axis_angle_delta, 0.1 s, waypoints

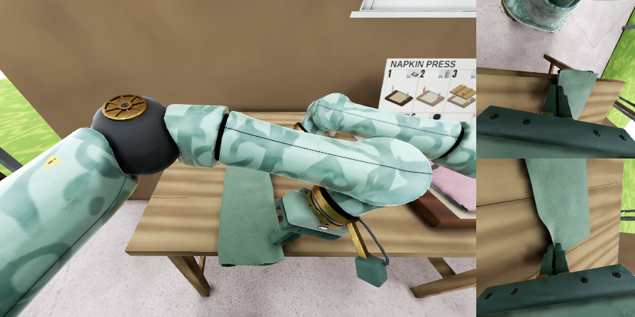R 583 -111 22, 3 56 -83, 5 83 56, 2. L 378 -95 23, 1 42 -91, 4 90 42, 2. Base. Head -3 41. Camera 248 -5 358, 75 -4 -66, -5 -100 0

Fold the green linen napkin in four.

right position: 0.0 0.0 -0.1; rotation: -0.98 0.20 0.06 0.7; gripper: 0.4
left position: 0.0 0.0 -0.1; rotation: -1.00 -0.05 -0.04 1.0; gripper: 0.3
base: 0.0 0.0 0.0
head: 0.3 0.0
